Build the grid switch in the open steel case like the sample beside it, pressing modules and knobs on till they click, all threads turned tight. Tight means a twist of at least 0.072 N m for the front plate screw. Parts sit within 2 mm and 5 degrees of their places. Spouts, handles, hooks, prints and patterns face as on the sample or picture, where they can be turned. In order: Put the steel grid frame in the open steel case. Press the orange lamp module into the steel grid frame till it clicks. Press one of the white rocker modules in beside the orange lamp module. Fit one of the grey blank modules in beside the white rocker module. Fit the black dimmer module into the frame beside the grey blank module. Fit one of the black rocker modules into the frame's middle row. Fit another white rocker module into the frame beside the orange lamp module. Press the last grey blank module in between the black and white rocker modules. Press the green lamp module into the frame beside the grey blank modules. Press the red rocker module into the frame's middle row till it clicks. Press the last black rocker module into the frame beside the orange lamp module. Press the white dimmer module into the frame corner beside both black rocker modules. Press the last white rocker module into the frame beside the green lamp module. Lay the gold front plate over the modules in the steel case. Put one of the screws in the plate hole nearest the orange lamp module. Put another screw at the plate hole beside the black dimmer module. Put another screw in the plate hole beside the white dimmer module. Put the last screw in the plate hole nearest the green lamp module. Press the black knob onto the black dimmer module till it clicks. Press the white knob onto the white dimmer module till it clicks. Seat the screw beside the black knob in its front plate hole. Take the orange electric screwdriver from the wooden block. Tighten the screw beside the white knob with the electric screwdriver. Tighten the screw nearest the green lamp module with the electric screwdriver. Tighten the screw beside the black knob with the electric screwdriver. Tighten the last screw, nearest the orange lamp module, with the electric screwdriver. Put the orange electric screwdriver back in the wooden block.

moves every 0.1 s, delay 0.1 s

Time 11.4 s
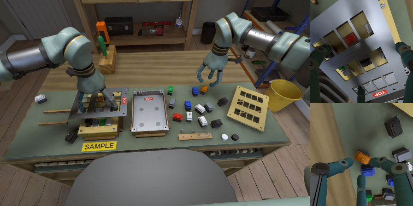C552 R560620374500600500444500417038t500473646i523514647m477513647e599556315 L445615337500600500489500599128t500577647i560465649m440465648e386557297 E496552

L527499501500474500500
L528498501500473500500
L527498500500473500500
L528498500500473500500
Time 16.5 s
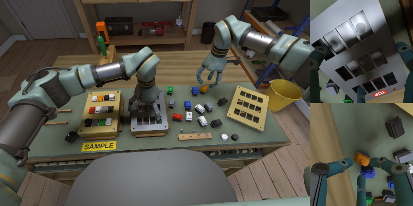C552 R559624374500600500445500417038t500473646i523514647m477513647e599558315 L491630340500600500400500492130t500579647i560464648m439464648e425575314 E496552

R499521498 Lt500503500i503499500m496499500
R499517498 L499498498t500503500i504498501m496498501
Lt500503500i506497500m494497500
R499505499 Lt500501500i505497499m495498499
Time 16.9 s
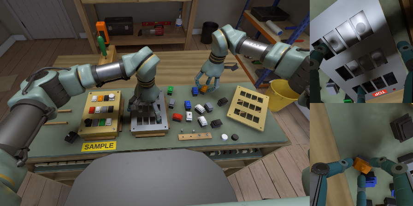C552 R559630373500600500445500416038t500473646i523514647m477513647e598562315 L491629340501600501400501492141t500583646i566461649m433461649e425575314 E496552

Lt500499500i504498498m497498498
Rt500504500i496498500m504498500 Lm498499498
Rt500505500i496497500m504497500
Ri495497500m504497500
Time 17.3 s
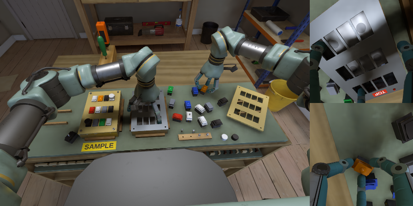C552 R559631373500600500445500416032t500476646i521512647m479512647e598562315 L491629340501600501400501492142t500582647i570459647m431460647e425575314 E496552

Rt500505500i495497500m505497500
Rt500502500i498499500m502499500 Li501500500m499500500
Rt500504499i495497498m505497498
Rt500506497i491495495m509495495
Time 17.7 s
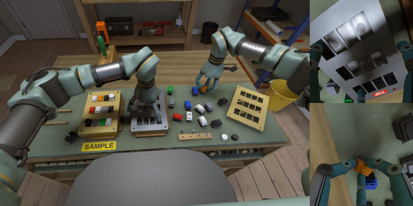C552 R559631373500600500445500416025t500480646i517510647m482510647e598562315 L491629340501600501400501492142t500582646i571459647m429459646e425575314 E496552

Rt500508496i489494494m511494494
L499498499
L499493499
Rt500505498m510496496 L499488499
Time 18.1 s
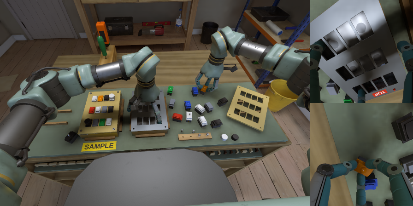C552 R559631373500600500445500416020t500482645i516508645m484508645e598562315 L491629340501600501400501492142t500582646i571459647m429459646e425574314 E496552

L499484499
L499482499t500495500i497502500m504502500
L498476498t500487500i490506500m511506500
L495471497500501500500t500488500m510506500
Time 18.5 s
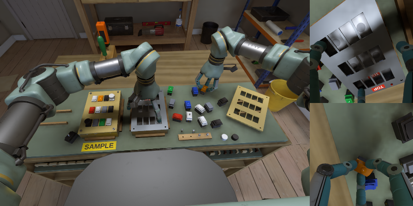C552 R559631373500600500445500416020t500482645i516508645m484508646e598562315 L491624340501600501400501492136t500576647i566462647m434462647e425571315 E496552

L490472495500506500500t500491500i491505499m510505500
L484476493500513500500t500494500i491505499m510506500
L477485490500519500500t500495500i491505500m510506500
L472491488500523500500t500495500i490506500m510506500
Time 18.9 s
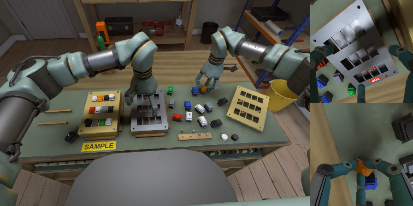C552 R559631373500600500445500416020t500482645i516508645m484508646e598562315 L487617339501600501400501502109t500565647i554469647m448470647e421566315 E496552

L469496486500525500500t500494500i489506500m510506500
L467498486500526500500t500493500i490506500m510506500
L467498485500526500500t500492500i490506500m510506500
L466498486500526500500t500491500i490506500m510506500
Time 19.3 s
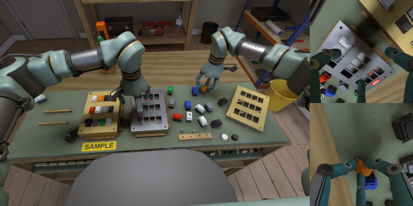C552 R559631373500600500445500416020t500482645i516508645m484508646e598562315 L478616335501600501404501528085t500556647i542476647m459477647e411563312 E496552

L467499485500526500500t500491500i490506500m511506500
L466499485500526501500t500492500i489506500m511506500
L467499485500526501500t500489500i489506500m511506500
L466498486500526501500t500488500i491505500m505503500
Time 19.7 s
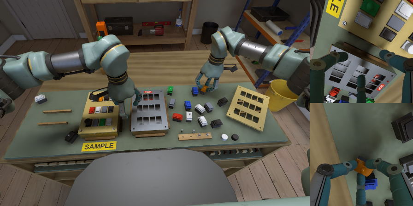C552 R559631373500600500445500416020t500482645i516508645m484508646e598562315 L468616330501600500415500553058t500545647i529483647m472484647e401561308 E496552

L467499486500526500500t500488500i495503500m505503500
Ri490497496m511496495 L466499486500526500500t500487500i497502500
L467499485500526500500t500497499i495503499m505503499
L466499485500526500500t500495498i491505497m508505497
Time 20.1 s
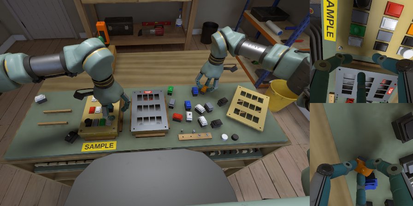C552 R559631373500600500445500416020t500482645i516508646m484508646e598562315 L459616327501600500430500572041t500531647i524486647m476486647e394559304 E496552

L467499485500526500500t500498500i499501500m501500500
L467499486500525500500t500494499i498501499m503501499
L467499485500525501500t500499501i505497501m496497501
L467498486500526501500t500499501m496498501
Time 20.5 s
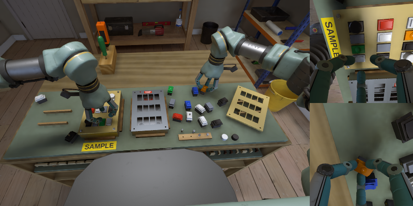C552 R560631374500600500445500416020t500482645i516509646m484508646e598562315 L448616322501600500455500589032t500527646i520488645m480488646e383555295 E496552

L467498486500526501500i503498501
L467499486500526500500
L467499486500526500500
L467499485500526500500
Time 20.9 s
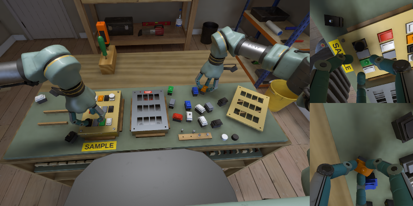C552 R560631374500600500445500416020t500482645i516509646m484508646e598562315 L438616318500600500481500598038t500527647i523487646m477486647e375553287 E496552

L467499485500526500500
L467499485500526500500
L467499486500526500500
L467499486501526500500
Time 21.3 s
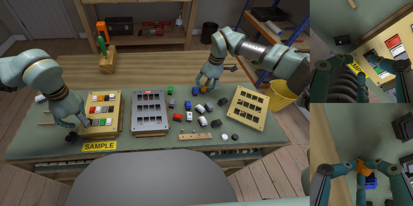C552 R560631374500600500445500416020t500482645i516509646m484508646e598562315 L428616314500600500508500600038t500527647i523487646m477486647e368551278 E496552

L469500487501526500500
L472502487501525500500
L478508489500519501500
L484513492500513501500
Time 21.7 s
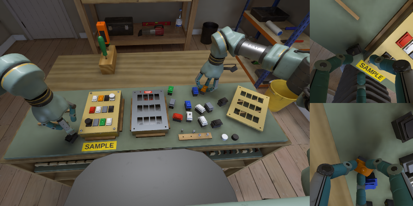C552 R560631374500600500445500416020t500482645i516509646m484508646e598562315 L419617310501600500534500594038t500527647i523487646m477486647e363550269 E496552

L490513495
hold
Ri489497495m511497495
hold
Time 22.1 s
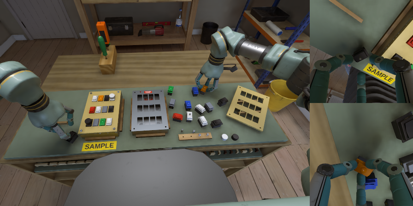C552 R560631374500600500445500416020t500482645i516509646m484509646e598562315 L417621309500600500539500592038t500527647i523487646m477486647e362551266 E496552

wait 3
L501499499
L502499500
hold
hold
L501498499
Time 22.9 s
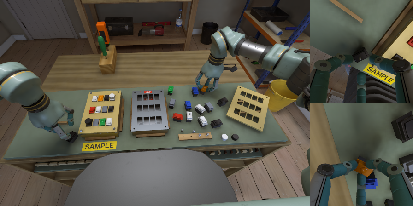C552 R560631374500600500445500416020t500483645i516509646m484509646e598562315 L417621310500600500539500592038t500527647i523487646m477486647e362551267 E496552

hold
hold
R500485499
R500472499
R498455498
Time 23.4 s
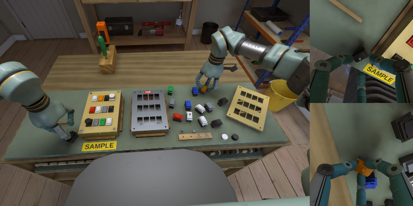C552 R559628374500600500445500416020t500483645i516509646m484509646e599561315 L417621309500600500539500592038t500527647i523487646m477486647e362551267 E496552

R493448497500499500500
R476455493500494499500
R457467489501488499500
R440482485501484499500t500504499m512497495
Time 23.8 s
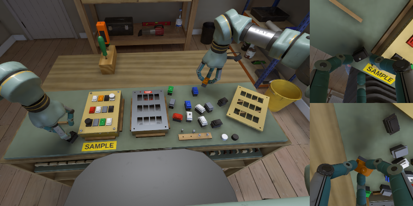C552 R554615373500600500449500414020t500483645i516509646m484509646e597553316 L417621310500600500539500592038t500527647i523487646m477486647e362551267 E496552

R432491483502482500500
R428496482502481500500
R427498482502480500500i488497495
R426498482502480500500
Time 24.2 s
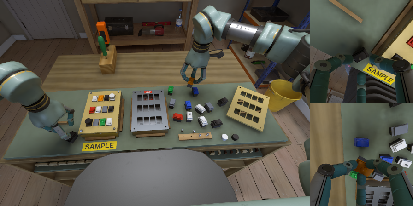C552 R533613368500600502466502406020t500483645i516509646m484509646e588551321 L417621309500600500539500592038t500527647i523487646m477486647e362551267 E496552

R426499481501480500500
R426499481501481500500
R426499481501481500500
R428499482502481500500
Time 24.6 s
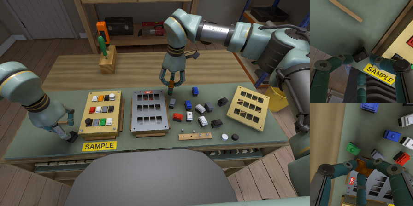C552 R511613362500600504486504401020t500483645i516509646m484509646e572551326 L417621309500600500539500592038t500527647i523487646m477486647e362551267 E496552

R431499483502482500500
R442504485502484500500
R455510488501488500500
R472517492501492500500
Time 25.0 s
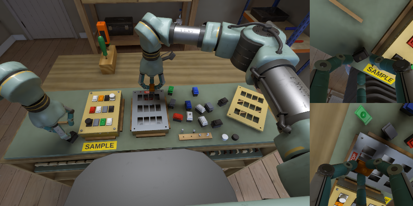C552 R492614358500600505504505400020t500483645i516509646m484509646e557551328 L417621309500600500539500592038t500527647i523487646m477486647e363551267 E496552

R486521495
R495516497
R499510498
R500503499
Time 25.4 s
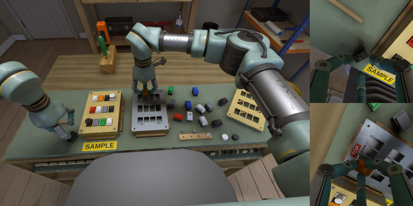C552 R488620357500600506508506400020t500483645i516509646m484509646e554555328 L417621309500600500539500592038t500527647i523487646m477486647e363551267 E496552

hold
hold
R501499499
R502500500500501501500
R502502500
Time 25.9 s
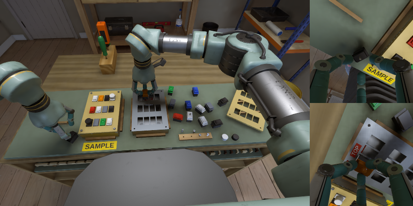C552 R488620357500600506508506400020t500483645i516509646m484509646e554555328 L417621309500600500539500592038t500527647i523487646m477486647e363551267 E496552

R502505499
R501508499
R501510499
hold
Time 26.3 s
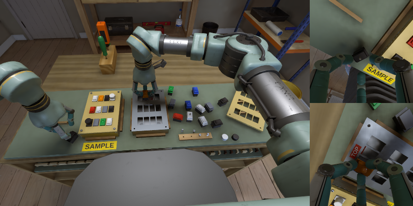C552 R488622357499600506507506400020t500483645i516509646m484509646e554557328 L417621309500600500539500592038t500527647i523487646m477486647e362551267 E496552

R501504499
Ri489498495
hold
hold
R501500499t500502499i494499498m506498498
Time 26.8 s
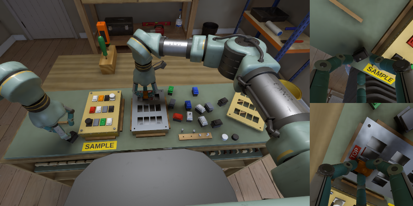C552 R488623357499600506507506400020t500483645i516509645m484509646e554557328 L417621310500600500539500592038t500527647i523487646m477486647e362551267 E496552

R501499498t500499500i500500501m500499500
Rt500498500i501501500m499501500
R501498498t500497500i502501500m498501500
Rt500496500i503502500m497502500
R501498499t500497500
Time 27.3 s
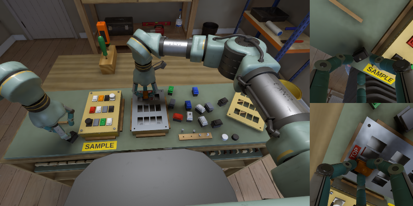C552 R488623357499600506507506400025t500480645i518510646m482510646e554557328 L417621310500600500539500592038t500527647i523487646m477486647e362551267 E496552

Rt500498500
Rt500498500i501501500m499501500
R501493499t500498501i501501500m499501500
R501488499t500498501
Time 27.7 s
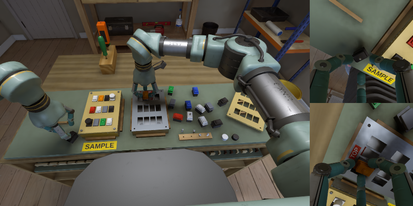C552 R488623357499600506507506400031t500477646i520511646m480511646e554557328 L417621309500600500539500592038t500527647i523487646m477486647e362551267 E496552

R501483499
R501483499499500500500t500503500i497499500m503499500
R501487499497500499500t500505500i497498500
R501491499494500499500i497498500m503498500
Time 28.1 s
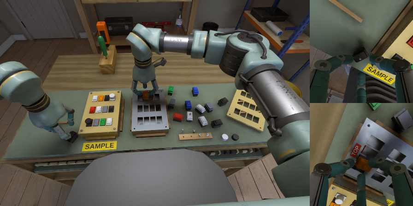C552 R488619357499600505507505400028t500478646i519511646m481511646e554554328 L417621309500600500539500592038t500527647i523487646m477486647e362551267 E496552

R501495497t500504500i497498500m503498500
R501497496t500504500i496498500m503498500
R501498495t500504500m504498500
R502499495t500504500i496498500
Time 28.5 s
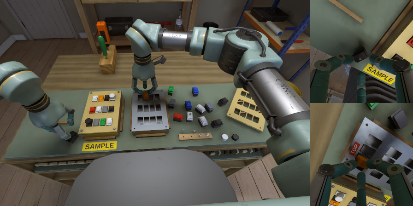C552 R488618356500600500507500400019t500483646i515509646m485509646e553553328 L417621309500600500539500592038t500527647i523487646m477486647e363551267 E496552

Rt500504500i496498500m504498500
R501501497t500504500m504498500e497508500
R501504498t500504500i496498500m504498500e497508500
R501508499t500504500i496498500m504498500
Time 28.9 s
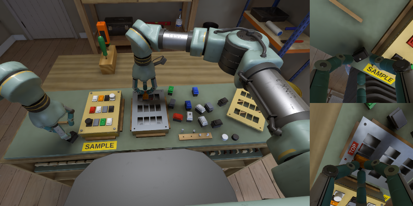C552 R488618355500600500507500400009t500488646i512507646m489507646e553555328 L417621309500600500539500592038t500527647i523487646m477486647e362551267 E496552

R501512499t500504500i496498500m504498500
R501513499t500504500i496498500m504498500
R501513499t500504500i496497500m504497500
R501515498t500504500i496497500m500499500
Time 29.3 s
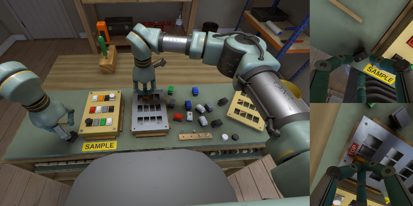C552 R488621356500600501507501400001t500492647i508505647m492505647e553557328 L417621310500600500539500592038t500527647i523487646m477486647e362551267 E496552

R501516499t500502498i497498497m504498497
R501517498t500505496i493496495m507496495
R501517498
hold
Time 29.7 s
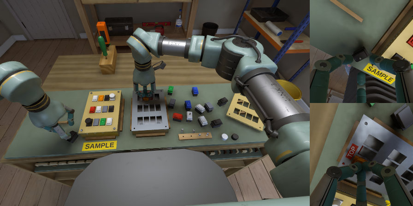C552 R488624356500600501507501400000t500493646i508504646m493504646e552558328 L417621310500600500539500592038t500527647i523487646m477486647e362551268 E496552

Rt500505498i492496496m508496496
Rt500506497i491495495m509495495
Rt500507497i490495495m510494495
Rt500508496i489494494m511494494
R501509499
R501502499
R501495499t500507496i489495494m510494494
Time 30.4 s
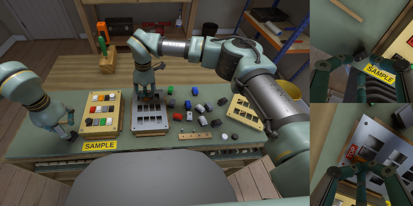C552 R488624356500600501507501400000t500494646i508504646m493504646e552559328 L417621310500600500539500592038t500527647i523487646m477486647e362551268 E496552

R501487499t500500499i495498497m504498497
R503480498t500497500i499500499m500500499
R511475496500497500500t500485501i511507501m489506501
R523477493500494500500t500484501i514508501m486508501
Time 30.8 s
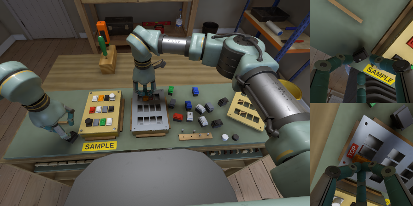C552 R488620355500600500507500400006t500488646i509505645m491505645e553555327 L417621309500600500539500592038t500527647i523487646m477486647e363551267 E496552

R540484491500488500500
R555491489500484500500m494504501
R565496487500481500500
R570498485500479500500
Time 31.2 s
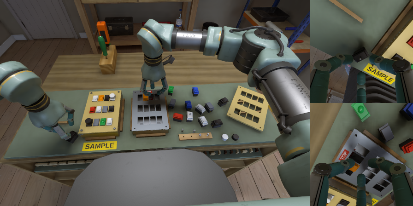C552 R502616353500600500521500402032t500476646i521512646m480512647e567552327 L417620309500600500539500592038t500527647i523487646m477486647e363551267 E496552

R571498484500479500500 L501499499
R571499484499479500500
R571499484499479500500
R571499484499479500500
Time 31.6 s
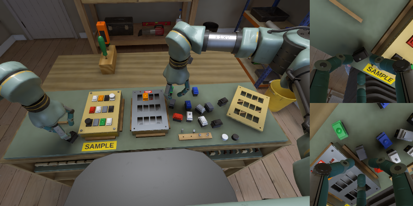C552 R523616349500600500542500409032t500476646i521512646m479512647e588550321 L417621309500600500539500592038t500527647i523487646m477486647e362551267 E496552

R570500485500479500500
R566502486500480500500
R553509488500484500500
R536514491500489500500
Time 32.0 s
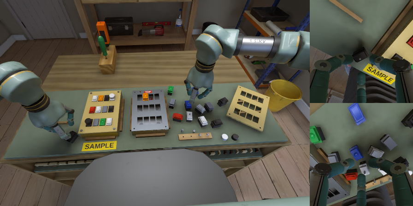C552 R543617345500600500560501420032t500476646i521512646m479512647e605548312 L417621310500600500539500592038t500527647i523487646m477486647e362551267 E496552

R520513495
hold
R503503499
hold
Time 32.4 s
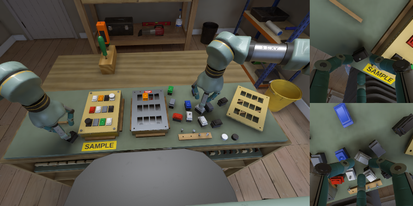C552 R548621344500600500564500423032t500476646i521512646m479512647e608550309 L417621310500600500539500592038t500527647i523487646m477486647e362551267 E496552

hold
hold
R501508499
R501516499
R501522499
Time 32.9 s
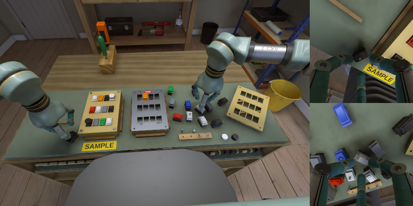C552 R548623344500600500564500423032t500476646i521512646m479512647e608551309 L417621310500600500539500592038t500527647i523487646m477486647e362551267 E496552

R501522499
R501520498
R501516498
R501511498
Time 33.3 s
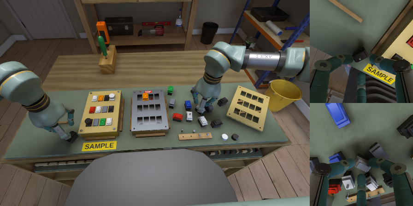C552 R548629344500600500564500423032t500476646i521512646m479512647e608555309 L417621310500600500539500592038t500527647i523487646m477486647e362551267 E496552

hold
hold
Rt500504500i497499501m504497500
Rt500505500i497498501m505497500
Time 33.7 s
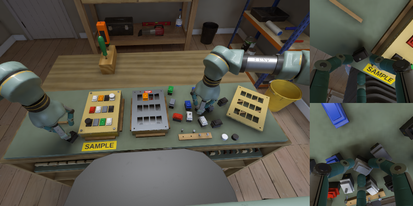C552 R548631344500600500564500423031t500477646i521512646m480512647e608556309 L417621310500600500539500592038t500527647i523487646m477486647e362551267 E496552

Ri496498500
Rm503498499
Rt500504498i494496497m507496497
Rt500507497i490494495m510494495
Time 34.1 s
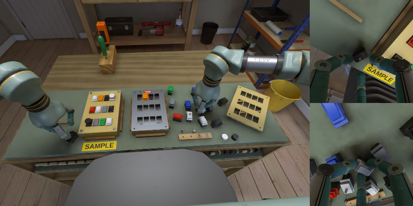C552 R548631344500600500564500423023t500481646i518510647m484509647e608556309 L417621310500600500539500592038t500527647i523487646m477486647e362551267 E496552

Rt500508496i489494494m511494494
Rt500506497
R500497499i490496496
R500486499
